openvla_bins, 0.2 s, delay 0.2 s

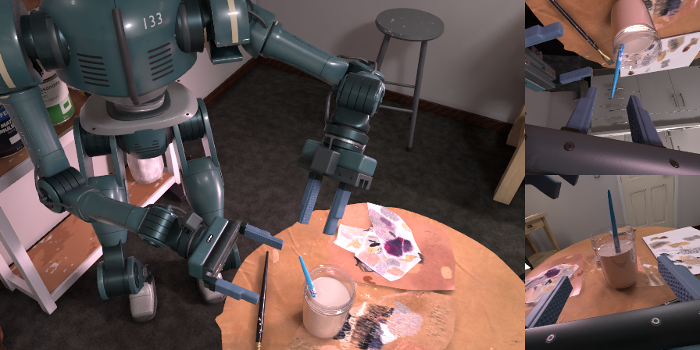R 4 163 782, 93 33 -19, -36 63 -68, 110. L 87 74 713, -31 95 6, 73 27 -63, 40. Camera 746, 1 -73 -68

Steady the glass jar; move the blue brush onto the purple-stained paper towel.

129 128 128 128 128 128 255 128 128 128 128 128 128 92
